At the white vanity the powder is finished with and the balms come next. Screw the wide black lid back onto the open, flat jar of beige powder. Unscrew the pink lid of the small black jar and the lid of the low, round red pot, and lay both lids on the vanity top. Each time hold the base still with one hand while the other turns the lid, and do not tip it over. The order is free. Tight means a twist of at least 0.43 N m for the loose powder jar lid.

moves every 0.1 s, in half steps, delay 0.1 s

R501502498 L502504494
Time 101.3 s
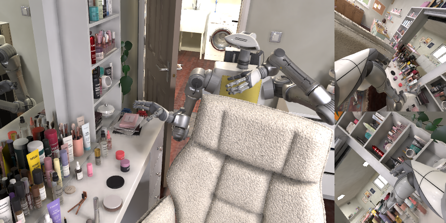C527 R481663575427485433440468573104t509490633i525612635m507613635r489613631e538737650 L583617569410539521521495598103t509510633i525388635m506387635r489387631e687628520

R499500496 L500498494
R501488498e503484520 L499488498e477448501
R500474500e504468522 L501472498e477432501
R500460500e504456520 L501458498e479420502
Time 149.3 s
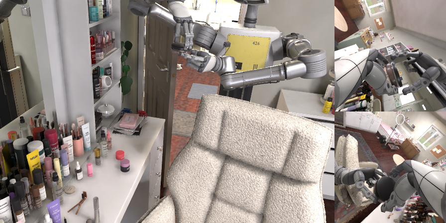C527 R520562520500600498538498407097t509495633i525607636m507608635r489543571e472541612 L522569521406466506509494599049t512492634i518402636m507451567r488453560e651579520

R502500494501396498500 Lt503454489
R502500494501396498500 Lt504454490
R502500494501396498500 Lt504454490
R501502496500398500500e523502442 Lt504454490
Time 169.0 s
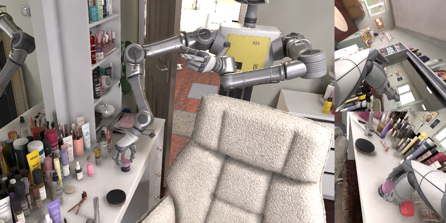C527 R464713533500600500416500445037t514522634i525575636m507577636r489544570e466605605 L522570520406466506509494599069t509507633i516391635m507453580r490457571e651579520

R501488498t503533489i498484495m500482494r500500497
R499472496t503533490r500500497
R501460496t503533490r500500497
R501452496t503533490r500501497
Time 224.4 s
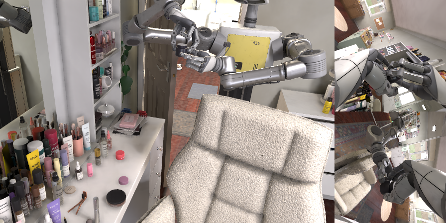C527 R520568522486581443597501476038t514522634i526575635m507577636r488546560e464577606 L522569520406466506509494599046t512492633i516406636m507453580r489456571e651579520

R434498499501506498500t502530492i498486497
R414494502500512500500t502531491m499484494
R400492500500520500500t502531491i498485496
R394490498500528500500t502530492
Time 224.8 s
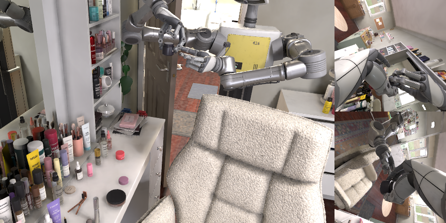C527 R505567523483581444596500471038t514522634i526576636m506577636r488546560e462576613 L522570520406466506509494599046t512492633i516406636m507453580r489456571e651579520

R390496497500532500500t502529492i498486496m500485495
R390506497499532502500t502529492
R401534498499528502500t502529492e493486594
R417564498499524502500t502529492e493506588
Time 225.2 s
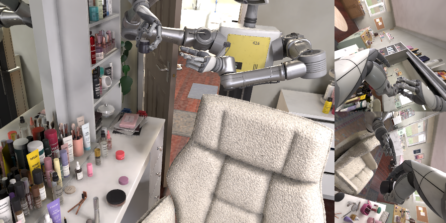C527 R483567524472581448588499452038t514522634i526575635m507577636r488546560e460574624 L522570520406466506509494599046t512492633i516406636m507453580r489456571e651579520

R442590499500516500500t502529492
R462604501t502529492
R479612502t502529492
R489616503501502502500t502529492
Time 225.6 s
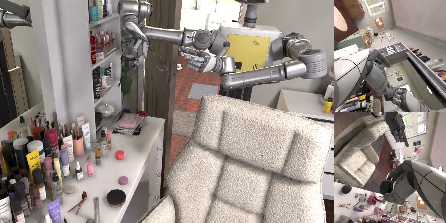C527 R471586526468581451583499444038t514522634i526575635m507577636r488546560e459579635 L522570520406466506509494599046t512492633i516406636m507453580r489456571e651579520

R495618503t502529492e501572559
R495618503502500501500t502529492e504570556
R495616503500498500500t502529492e507570552
R497616503t502529492
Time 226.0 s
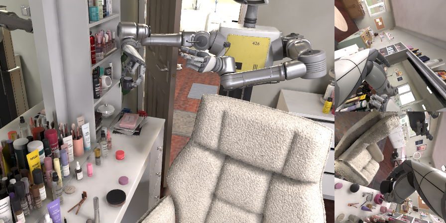C527 R469610528467581451583500444038t514522634i526575635m507577636r488546560e459592642 L522570520406466506509494599046t512492633i516406636m507453580r489456571e651579520

R497618503500498500500t502529492
R495618503t502529492
R494618505502498501500t502529492
R496618505502498501500t502529492
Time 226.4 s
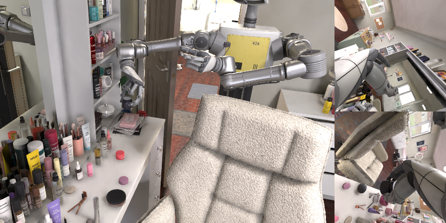C527 R468634530467581451583500445038t514522634i526575635m507577636r488546560e461607646 L522569520406466506509494599046t512492633i516406636m507453580r489456571e651579520

R496616505500498500500t502529492
R494616505t502529492
R494618507500498500500t502529492
R494616505t502529492
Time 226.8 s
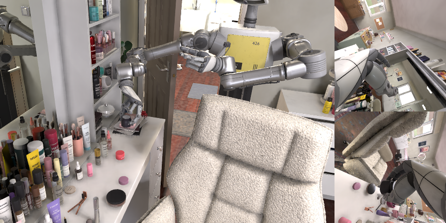C527 R466657532468581450584500446038t514522634i526575635m507577636r488546560e466620650 L522569520406466506509494599046t512492633i516406636m507453580r489456571e651579520

R494618505t502529492
R496618505t502529492
R496616505t502529492
R497616503500498500500t502529492
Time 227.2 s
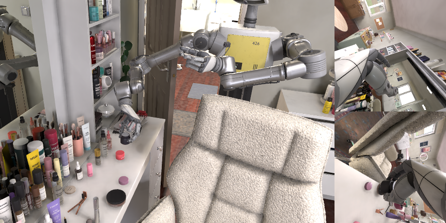C527 R465681533469581450585500447038t514522634i526575635m507577636r488546560e471632651 L522570520406466506509494599046t512492633i516406636m507453580r489456571e651579520

R498616501t502529492
R498612499t502529492
R501604498t502529492
R501592498t502529492
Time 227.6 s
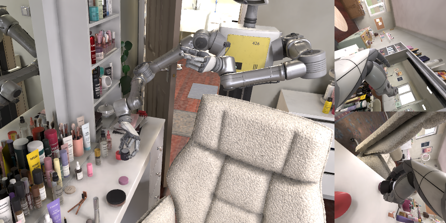C527 R465704534470581450585499448038t514522634i526575635m507577636r488546560e477642649 L522570520406466506509494599046t512492633i516406636m507453580r489456571e651579520

R501568498t502529492
R502550499t502529492
R501534498t502529492
R499526498t502529492
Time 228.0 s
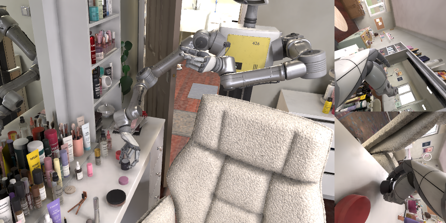C527 R465717534469581450585499447038t514522634i526575635m507577636r488546560e481648646 L522570520406466506509494599046t512492633i516406636m507453580r489456571e651579520

R499516498t502529492
Rt502529492
Rt502530492
Rt502530492
Rt501523494i499489497m500488496
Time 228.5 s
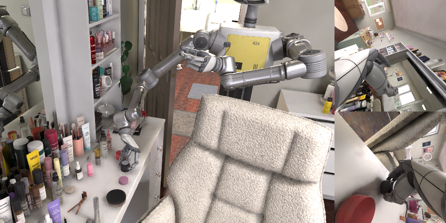C527 R465719534469581450585499447038t514522634i526575635m507577636r488546560e482649645 L522569520406466506509494599046t512492633i516406636m507453580r489456571e651579520

Rt500508499i499496499m500496499
Rt500499500i500501500m500501500
hold
Ri500501500m500501500
Rt500500499i500501500m500501500
Rt500498500i500503500m500503500
R501504496t499495500i500508500m500507500r500499503
Rt499492500i500510500m500509500r500499506
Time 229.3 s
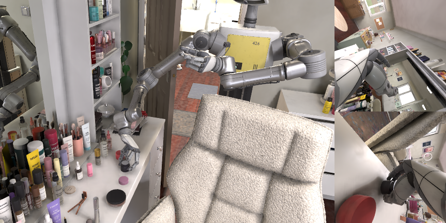C527 R465719534469581450585500447045t513518634i526579635m507580636r488546560e482649645 L522570520406466506509494599046t512492633i516406636m507453580r489456571e651579520

Rt499492500i500510500m500510500r501499506
Rt499496500m500506500r501499506
Rr501499505
Rr500499504
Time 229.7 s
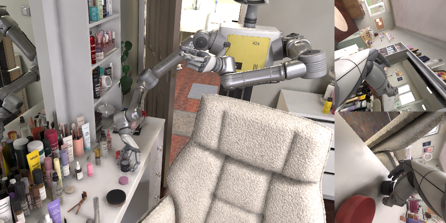C527 R465719534469581450585500447063t512511634i526590635m507590636r489545567e482649644 L522569520406466506509494599046t512492633i516406636m507453580r489456571e651579520

Rr500499503
R501500498
R502486501
R503466503
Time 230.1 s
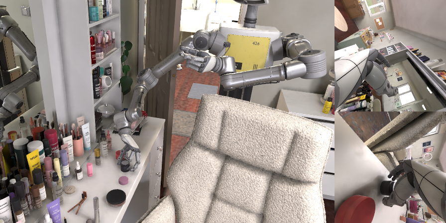C527 R465719534469581450585500447063t512511634i526590635m507590636r489543571e482649645 L522570520406466506509494599046t512492633i516406636m507453580r489456571e651579520

R506442508
R507426511501504498500e481462563
R504424514502514494500e488468567
R502434515501524490500
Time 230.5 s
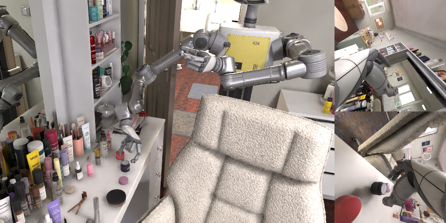C527 R466706537469581451584499445063t512511634i526590635m507590636r489543571e479645650 L522569520406466506509494599046t512492633i516406636m507453580r489456571e651579520

R497454516502536486500
R494472515501544482500
R492490514502548480500
R490498514501550482500
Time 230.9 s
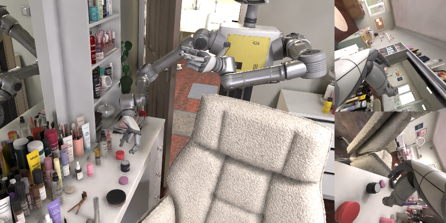C527 R465696541466585460566492426063t512511634i526590635m507591636r489543571e481645657 L522570520406466506509494599046t512492633i516406636m507453580r489456571e651579520

R490504512503550482500e564558536
R490506514503548482500e567558528
R488506513501548482500
R488506513501550482500
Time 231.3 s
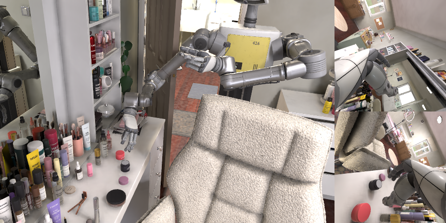C527 R463696545467591473536486408063t512511634i526590635m507591636r489543571e492657659 L522570520406466506509494599046t512492633i516406636m507453580r489456571e651579520

R488506511504550480500
R488508511504548480500
R488506511503548482500
R488506513503548482500
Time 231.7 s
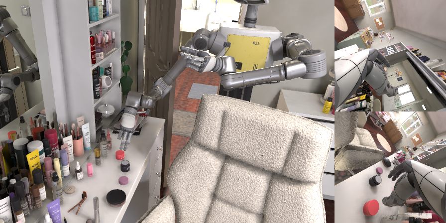C527 R460697548474595485500484401063t512511634i526590635m507591636r489543571e504667656 L522569520406466506509494599046t512492633i516406636m507453580r489456571e651579520

R490506514503550482500
R488508513504550480500
R488508513504548480500
R488506511504548480500
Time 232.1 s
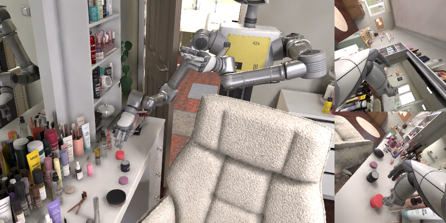C527 R458697552484598494464488408063t512511634i526590635m507591636r489543571e513673649 L522569520406466506509494599046t512492633i516406636m507453580r489456571e651579520

R488508511505548483500
R488508511505546483500
R491516510505538485500
R492522506503528488500
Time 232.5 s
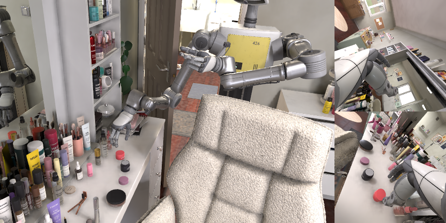C527 R456698555496600499434496425063t512511634i526590635m507591636r489543571e519676641 L522570520406466506509494599046t512492633i516406636m507453580r489456571e651579520

R497520503502516494500
hold
hold
hold
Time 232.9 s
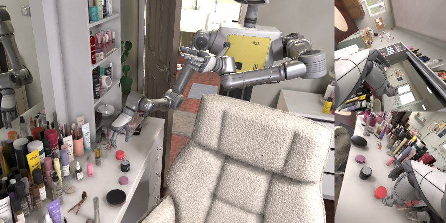C527 R455701557500600500427500432063t512511634i526590635m507591636r489543571e522677638 L522569520406466506509494599046t512492633i516406636m507453580r489456571e651579520

hold
hold
R499504498
hold
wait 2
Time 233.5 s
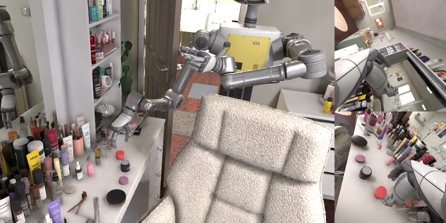C527 R455701557500600500427500431063t512511634i526590635m507591636r489543571e521677638 L522570520406466506509494599046t512492633i516406636m507453580r489456571e651579520

R501518498t500501500i500499500m500499500
R501534498
R501548496
R499552496
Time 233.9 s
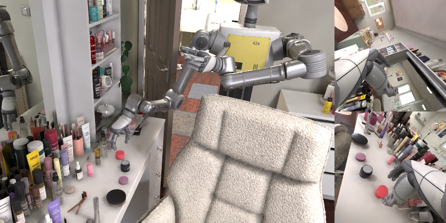C527 R455705557500600500427500431062t512512634i526590635m507590636r489543571e522677638 L522570520406466506509494599046t512492633i516406636m507453580r489456571e651579520

R499550498
R499542498
R501534498
R501526498
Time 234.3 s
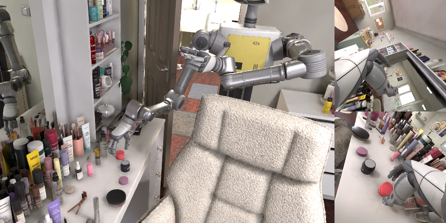C527 R454714557500600500427500431062t512512634i526589635m507590636r489543571e524678639 L522570520406466506509494599046t512492633i516406636m507453580r489456571e651579520

R502516499
hold
R501504496
hold
Rt500502500i500498500m500498500
Rt501505500i500495500m500494500
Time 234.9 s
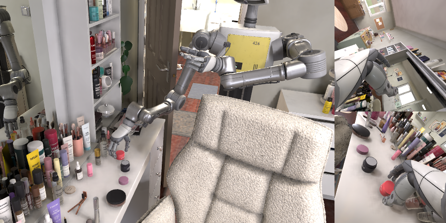C527 R455716557500600500427500431062t512512634i526589635m507590636r489543571e525678639 L522570520406466506509494599046t512492633i516406636m507453580r489456571e651579520

Rt501508500i500491500m500491499
Rt502510500i500490500m500489499
Rt502511500i500489500m500489500
Rt502510500i500489500m500489500
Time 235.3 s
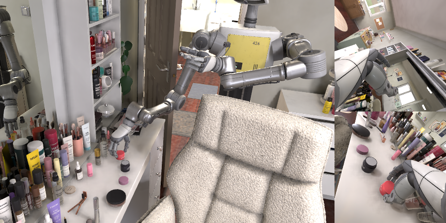C527 R455716557500600500427500431043t514520634i526580635m507580635r489543571e525678639 L522570520406466506509494599046t512492633i516406636m507453580r489456571e651579520

Rt500505499i499497499m500497499
Rt502522494i498492497m499490495r500500497
Rt504539486i498485495m499483492
Rt504542484i498482495m499480492r500500497
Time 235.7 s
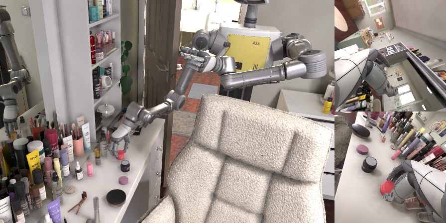C527 R454716557500600500427500431037t514523634i525575635m507577635r489543570e525678639 L522570520406466506509494599046t512492633i516406636m507453580r489456571e651579520

R501500498t504539485i498480494m499479492r500500497
R501488498t502530491i498484496m500482494r500500497
R501472498t502528491i498485496r500500497
R501460498t502529491r500500497
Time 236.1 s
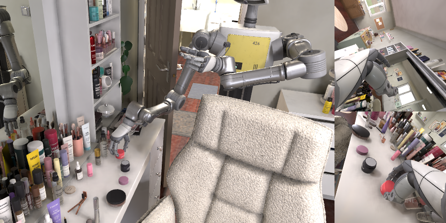C527 R454715557500600500427500431035t514525634i526574635m507577635r489543566e525678639 L522570520406466506509494599046t512492633i516406636m507453580r489456571e651579520

R501452496t502532490r500501497
R501458496t503536487i497483495m499480493r500501497
R501468496t504540485i497481495m499478492
R501484498t504542483i497480494m499477491r500501498
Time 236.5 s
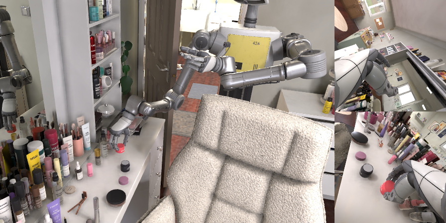C527 R455705557499600500427499431035t514525634i526574635m507577635r489544562e523678638 L522569520406466506509494599046t512492633i516406636m507453580r489456571e651579520

Rt504541484
Rt504541483r500501499
Rt504541484r499502499
R501500496t504541484
R501482496t504541484
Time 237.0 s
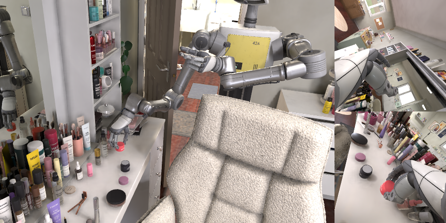C527 R455704557500600500427500431034t514525634i526574635m508577635r489546560e522677638 L522570520406466506509494599046t512492633i516406636m507453580r489456571e651579520

R501460496t504541484
R501434496t504541484
R504412495t503541484
R505398489t503541484
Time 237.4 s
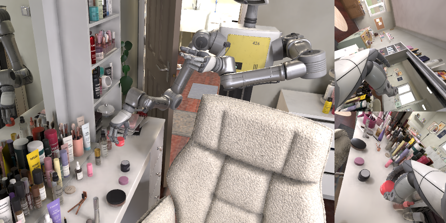C527 R455693556499600500427499431034t514525634i526574635m508577635r488547560e520676637 L522570520406466506509494599046t512492633i516406636m507453580r489456571e651579520

R506390485t503541484
R510390480t503541484
R511390476t503541484
R515392471t503541484
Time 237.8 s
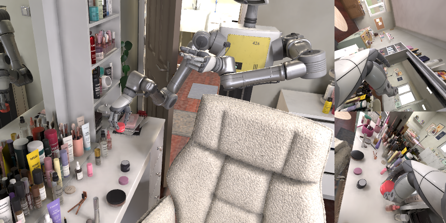C527 R456671554499600499427499431034t514525634i526574635m508577635r488547560e512672630 L522570520406466506509494599046t512492633i516406636m507453580r489456571e651579520

R516392467t503541484
R518392466t503541484
R518392466t503541484
R517390463t503541484e405420489
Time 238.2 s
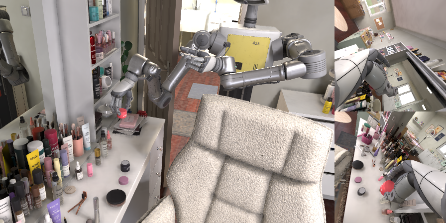C527 R459648548499600500427499431034t514525634i526574635m508577635r488547560e503665616 L522570520406466506509494599046t512492633i516406636m507453580r489456571e651579520

R517392463t503541484e356380543
R516394467t503541484e352358554
R518394468t503541484e386358533
R521392464t503541484e414362514
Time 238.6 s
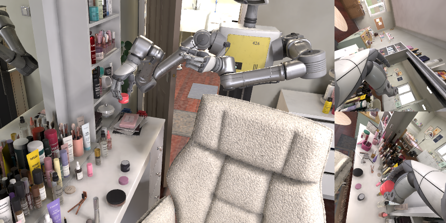C527 R462626542499600501427499432034t514525634i526574635m508577635r488547560e480643616 L522570521406466506509494599046t512492633i516406636m507453580r489456571e651579520

R522392461t503541484e436368504
R522392461t503541484e449368502
R520392462t503541484e458364506
R522394463t503541484e467360511
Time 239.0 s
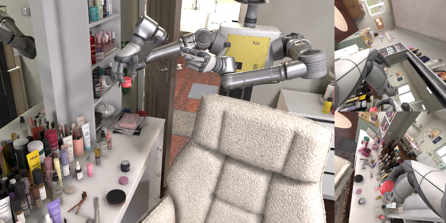C527 R466604535499600501427500432034t514525634i526574635m508577635r488547560e466614614 L522570520406466506509494599046t512492633i516406636m507453580r489456571e651579520

R527394464t503541484e478362510
R540398464t503541484
R553404463t503541484
R568414462t503541484e504382499
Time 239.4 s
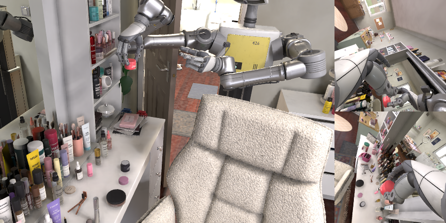C527 R472582529499600501427500432034t514525634i526574635m508577635r488547560e463588608 L522569521406466506509494599046t512492633i516406636m507453580r489456571e651579520

R579426467t503541484e505374512
R588438476t503541484e512396501
R598454479t503541484e518422489
R602468480t503541484e518424495
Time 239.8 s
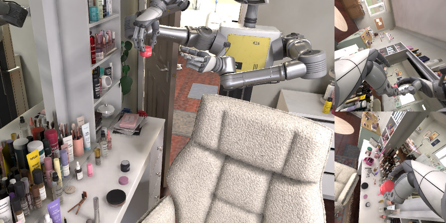C527 R489567523499600500427499432034t514525634i526574635m508577635r488547560e467569600 L522569520406466506509494599046t512492633i516406636m507453580r489456571e651579520

R601482482t503541484e520426497
R588490484t503541484e518432503
R574496489t503541484e514442508
R561498491t502541484e511452512
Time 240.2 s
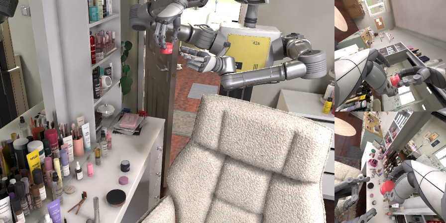C527 R508563521499600500427499432034t514525634i526574635m508577635r488547560e473555593 L522570520406466506509494599046t512492633i516406636m507453580r489456571e651579520

R556498494t502541484e511454512
R550500492t502541484e511456514
R542502492t502541484e510458515
R527500493t502541484
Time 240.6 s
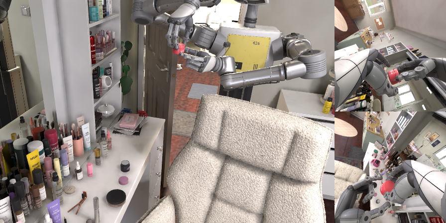C527 R519563520499600500427499432034t514525634i526574635m508577635r488547560e477548590 L522570520406466506509494599046t512492633i516406636m507453580r489456571e651579520

Rt502541484
Rt502541484
R499502496t502541483
Rt502541483
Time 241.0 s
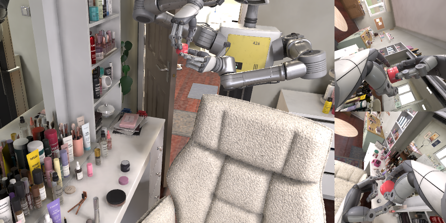C527 R521563520500600500427500431034t514525634i526574635m508577635r488547560e479545590 L522570520406466506509494599046t512492633i516406636m507453580r489456571e651579520

Rt502541483
R506500495t502541484
R506500493t502541484m498476490
Rt502541484
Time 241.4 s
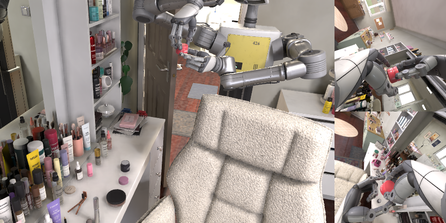C527 R521563520500600500427500431034t514525634i526574635m508577635r488547560e479545590 L522569520406466506509494599046t512492633i516406636m507453580r489456571e651579520

Rt502541484
Rt502541484
Rt502541484
Rt502541484 Lt501496501i500503500
Rt502541484 Lt501493501i500507500
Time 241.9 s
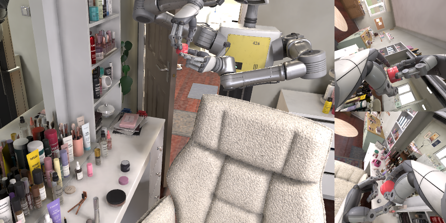C527 R521563519500600500427500431034t514525634i526574635m506577635r488547560e479545589 L522570520406466506509494599046t512492633i516406636m507453580r489456571e651579520

Rt501541484i498481494 Lt502490501i500510500
Rt501541484 Lt502491500i500511500
Rt501541484 Lt501492500i500511500
Rt501541483 Lt501493500i500511500
